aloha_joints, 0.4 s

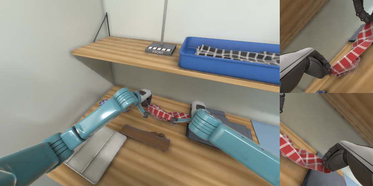R joints 67 17 -74 92 5 -78 76, 618 -36 920, 37 1 -93, 93 -5 37, 0, tips 15 46 121, 21 54 124, 4 56 124. L joints 40 27 -32 102 13 -64 29, 621 191 912, 34 -1 -94, -93 14 -34, 0, tips 15 -42 123, 20 -56 125, 5 -54 124. Torso joints 289. Base. Head 23 37. Camera 155 34 1358, 73 31 -60, 39 -92 0
[0.704, 0.477, -0.553, 1.782, 0.231, -1.116, 0.500, 0.00, 0.015, -0.042, 0.123, 0.020, -0.056, 0.125, 0.005, -0.054, 0.124, 1.174, 0.289, -1.287, 1.613, 0.086, -1.359, 1.326, 0.00, 0.015, 0.046, 0.121, 0.021, 0.054, 0.124, 0.004, 0.056, 0.124, 0.289, 0.000, 0.000, 0.000, 0.400, 0.648]

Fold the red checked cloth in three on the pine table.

[0.634, 0.466, -0.519, 1.946, 0.066, -1.178, 0.611, 0.00, 0.017, -0.057, 0.117, 0.020, -0.044, 0.121, 0.005, -0.050, 0.122, 1.153, 0.328, -1.283, 1.780, -0.038, -1.492, 1.396, 0.00, 0.017, 0.056, 0.117, 0.021, 0.048, 0.121, 0.004, 0.052, 0.122, 0.289, 0.000, 0.000, 0.000, 0.399, 0.648]
